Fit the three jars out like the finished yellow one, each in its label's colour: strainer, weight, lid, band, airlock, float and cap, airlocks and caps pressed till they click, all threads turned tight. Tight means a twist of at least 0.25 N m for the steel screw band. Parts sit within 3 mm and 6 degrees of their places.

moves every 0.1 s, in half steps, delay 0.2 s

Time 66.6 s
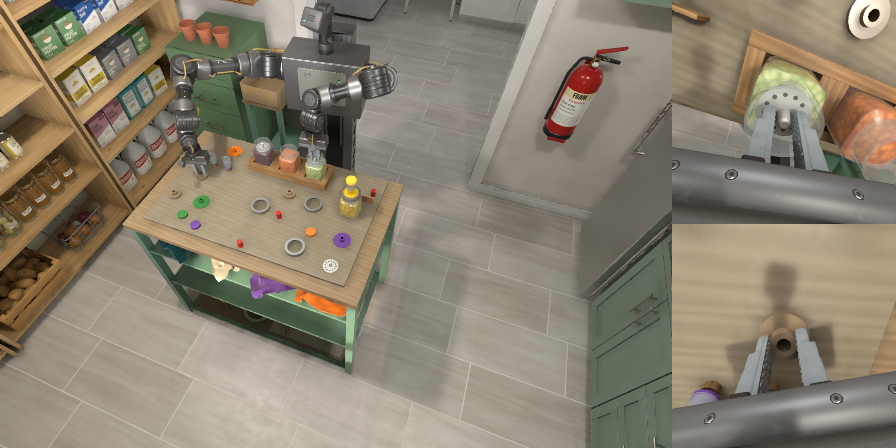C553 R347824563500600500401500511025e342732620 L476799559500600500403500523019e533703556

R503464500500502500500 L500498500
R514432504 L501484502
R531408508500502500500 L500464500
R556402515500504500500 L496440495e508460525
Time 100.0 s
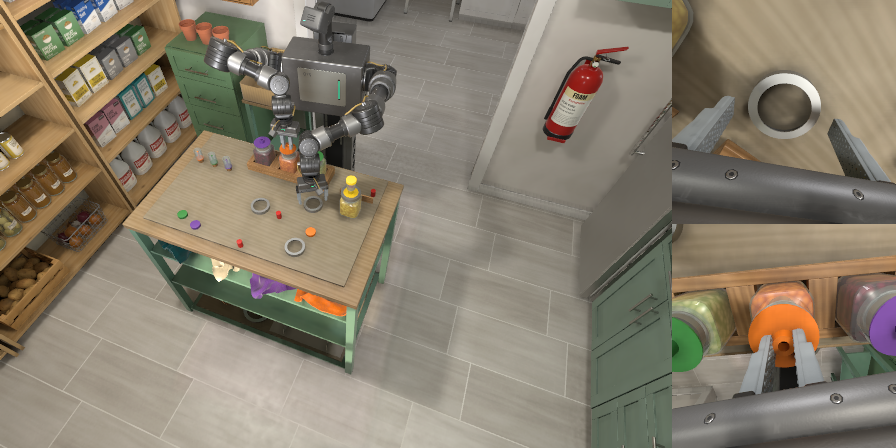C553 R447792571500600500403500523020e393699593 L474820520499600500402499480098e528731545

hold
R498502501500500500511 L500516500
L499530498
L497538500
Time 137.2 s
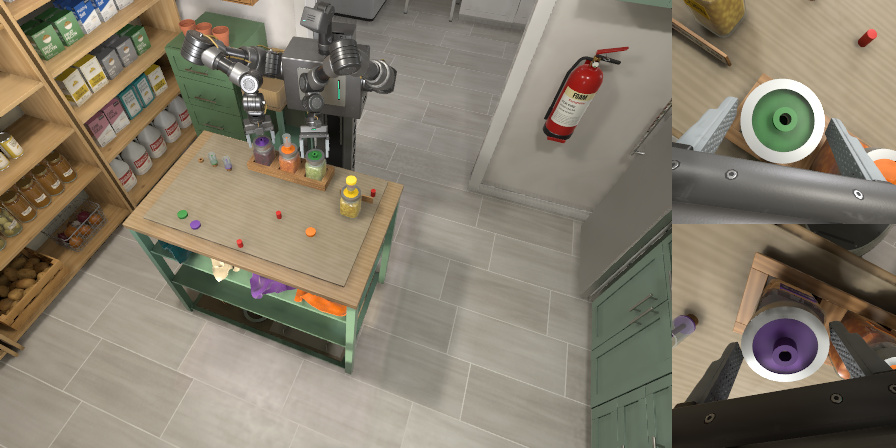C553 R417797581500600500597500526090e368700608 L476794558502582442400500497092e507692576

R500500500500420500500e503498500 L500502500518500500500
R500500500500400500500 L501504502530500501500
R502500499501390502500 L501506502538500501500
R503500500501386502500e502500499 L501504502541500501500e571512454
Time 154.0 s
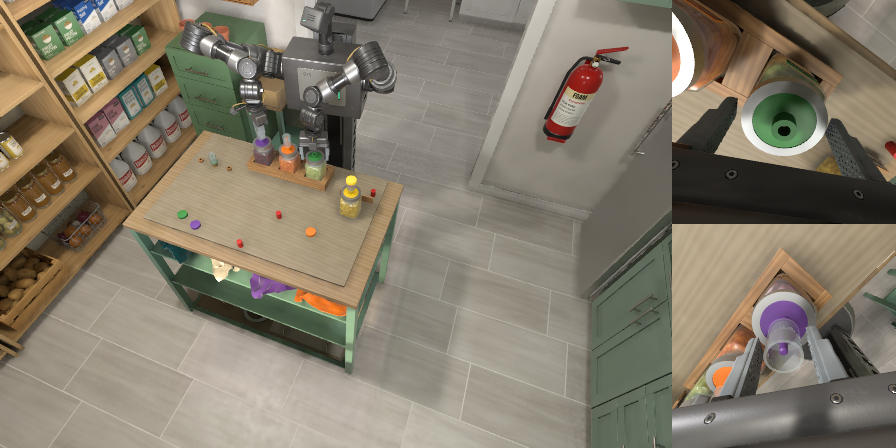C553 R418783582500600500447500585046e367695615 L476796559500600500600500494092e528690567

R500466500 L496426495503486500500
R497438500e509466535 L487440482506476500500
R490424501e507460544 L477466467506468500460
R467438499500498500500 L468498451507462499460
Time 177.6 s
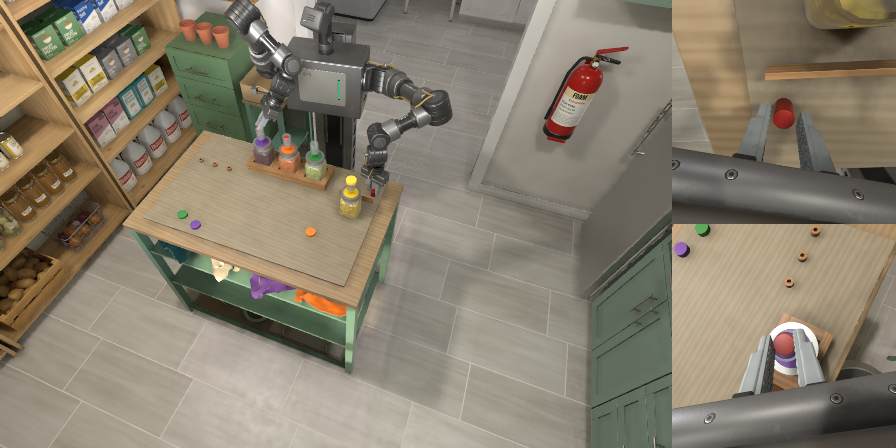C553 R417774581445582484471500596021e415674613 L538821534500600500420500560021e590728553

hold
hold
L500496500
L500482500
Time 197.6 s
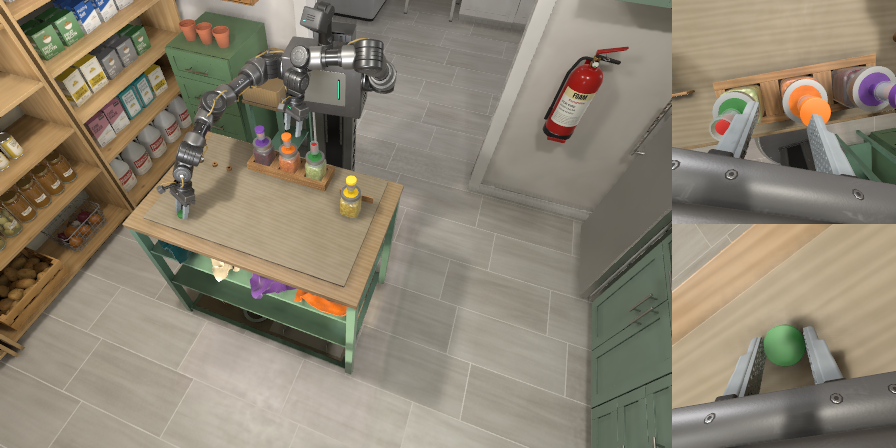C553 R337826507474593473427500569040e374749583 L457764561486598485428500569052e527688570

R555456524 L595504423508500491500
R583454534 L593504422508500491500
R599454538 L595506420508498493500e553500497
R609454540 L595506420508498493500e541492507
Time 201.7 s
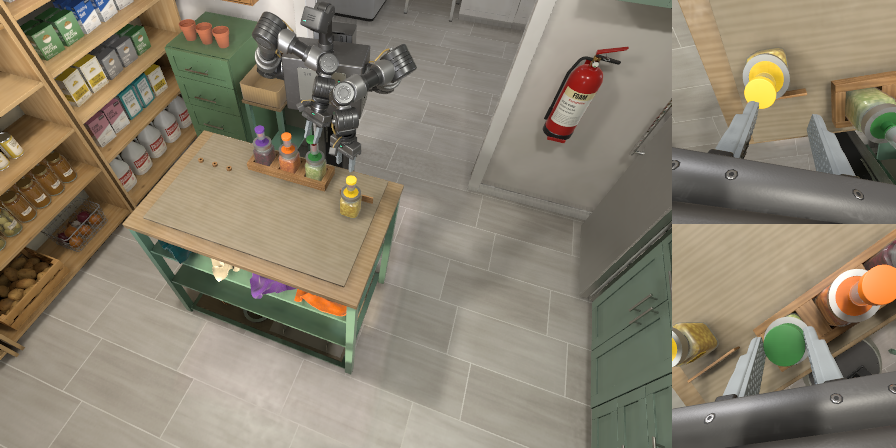C553 R473770558474593473427500569040e440683603 L507767518500600500427500569052e552690564

R501514502e498512486
R500514500
R500514500
R500516500
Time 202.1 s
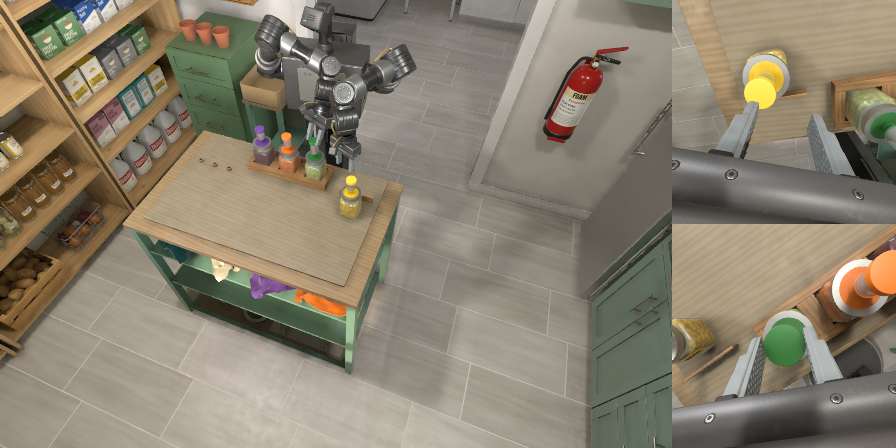C553 R475774558474593473427500569040e440685600 L507767518500600500427500569052e552690564

R500514500
R500508500
hold
hold
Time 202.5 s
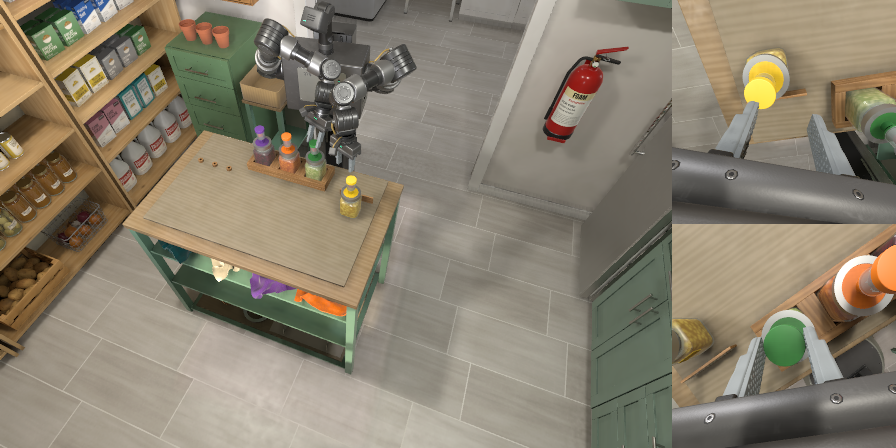C553 R475776558474593473427500569040e441686599 L507767518500600500427500569052e552690564

R497510500500500500490
R497518500
R496522498
R496526495
R496526495
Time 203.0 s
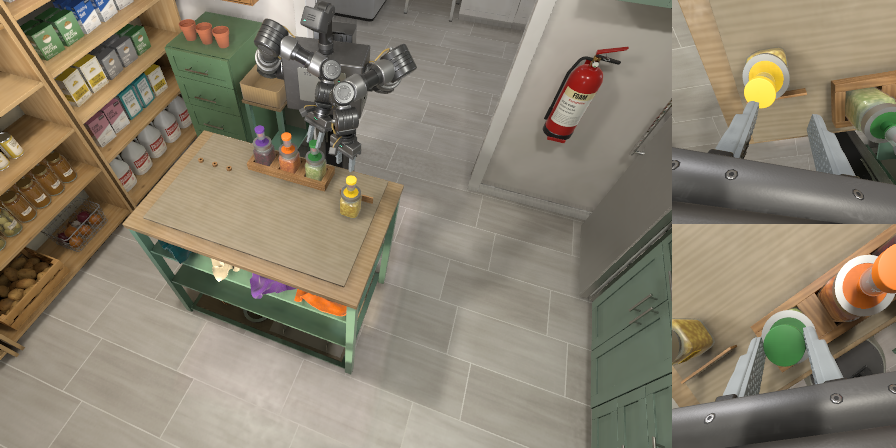C553 R475777558474592472427500569040e441687599 L507767518500600500427500569052e552690564

hold
R497516497
R499506498
R500500500
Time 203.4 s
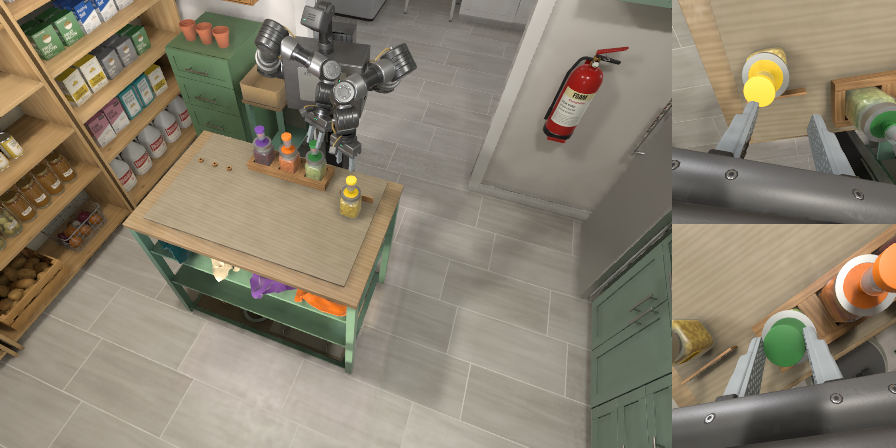C553 R475777558474592471428501569040e441687599 L507767518500600500427500569052e552690564

R498496501
hold
hold
hold
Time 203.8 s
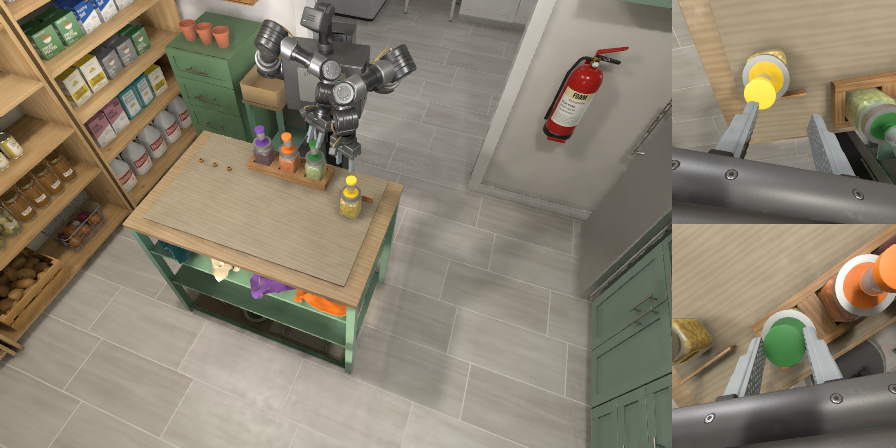C553 R475777558474593472427500569040e441687599 L507767518500600500427500569052e552690564

R498498501 L498486501500500500540
R498502501502500499512 L498474501500500500540
L498472501500500500540
L500480503500500500540
R500502500501500502500 L500490500500500500537
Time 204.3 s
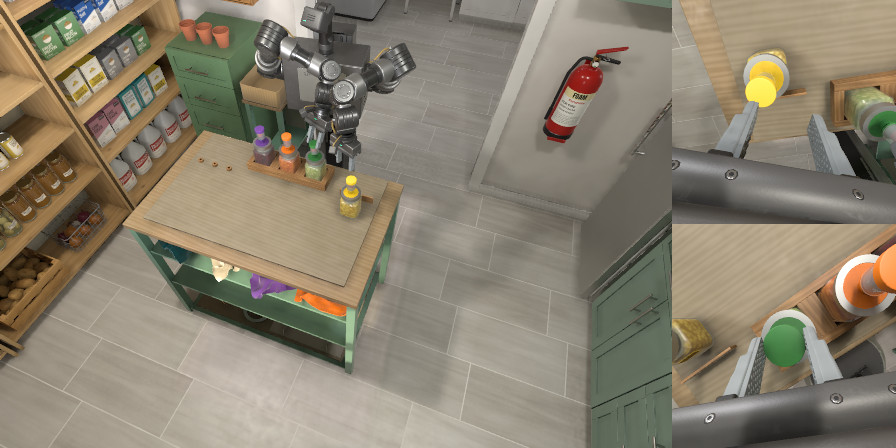C553 R475777558474593473427500569040e440687599 L507764518500600500427500569058e551689565

R502498499 L502498499
R503484500
R500466500
R498440501
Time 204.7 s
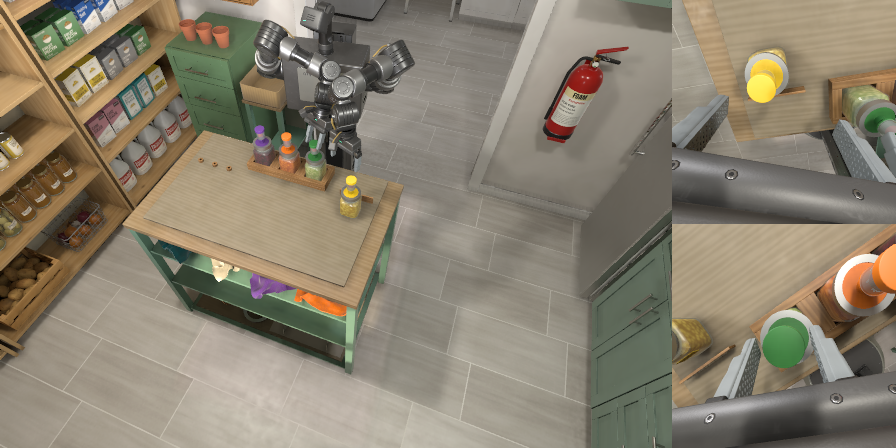C553 R475777558474593473427500569052e440687599 L507762518500600500427500569110e550688566

R498422501e502456551
R501430502e510456557
R501450502500500500540e511470543
R501474502500500500540
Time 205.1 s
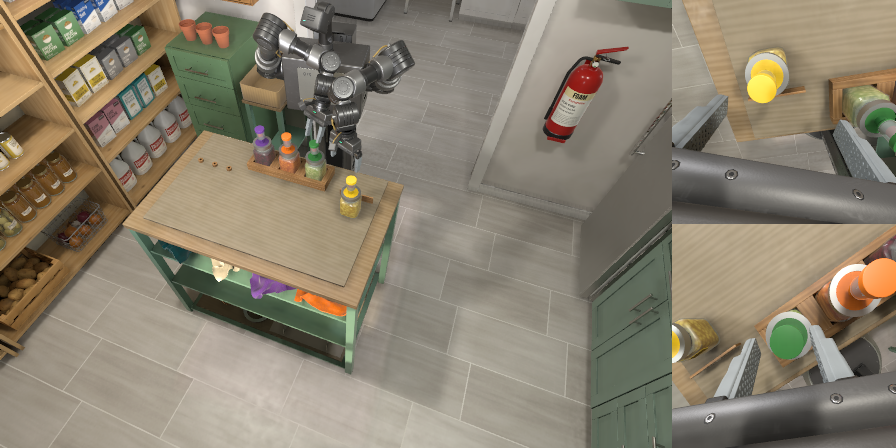C553 R475764558474593473427500569052e441679608 L507762518500600500427500569110e550688566

R499490498500500500540
R497498497500500500540
R499500498500500500540
R501500502500500500528
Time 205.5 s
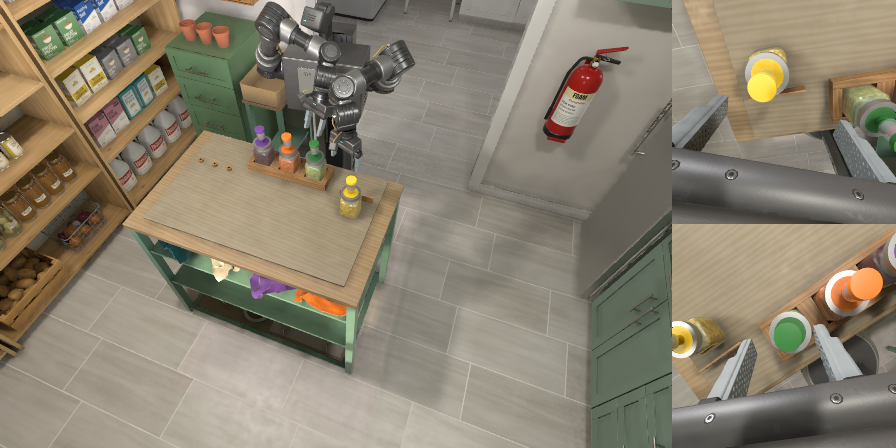C553 R475760558474593473427500569067e441677610 L507762518500600500427500569110e550688566

hold
hold
hold
hold
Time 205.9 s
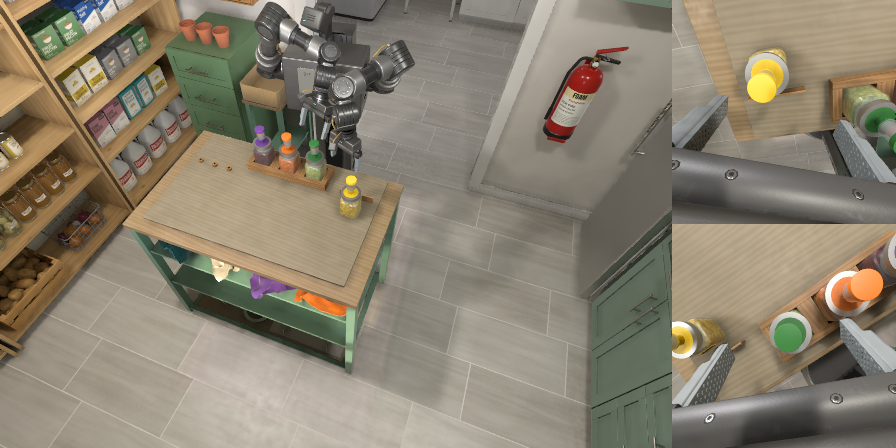C553 R475759558474593473427500569110e441678610 L507762518500600500427500569110e550688566

hold
hold
hold
hold
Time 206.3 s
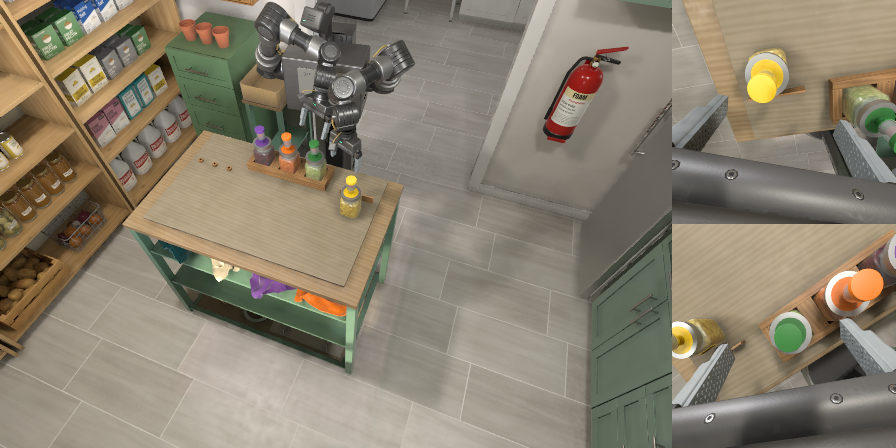C553 R475760558474593473427500569110e441678610 L507762518500600500427500569110e550688566

hold
hold
hold
hold
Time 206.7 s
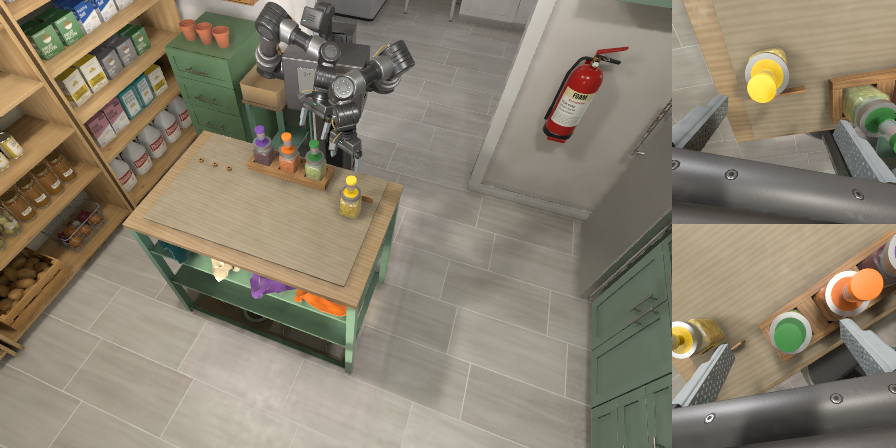C553 R475760558474593473427500569110e442678610 L507762518500600500427500569110e550688566

hold
hold
hold
hold
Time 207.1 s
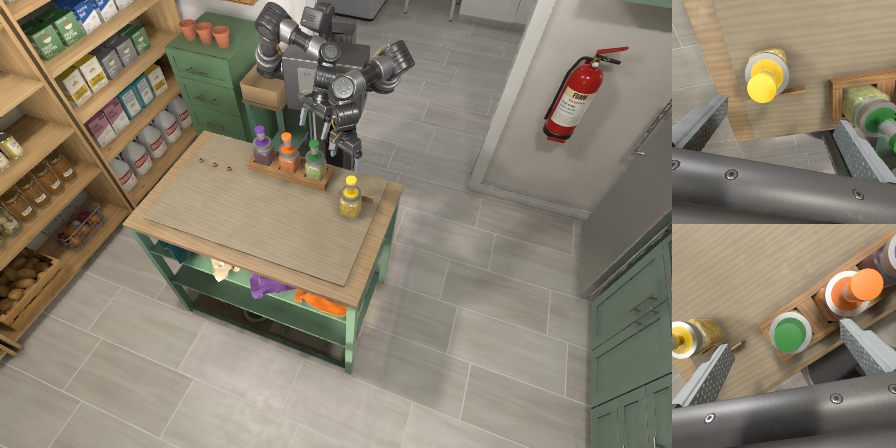C553 R475760558474593473427500569110e442678610 L507762518500600500427500569110e550688566

done
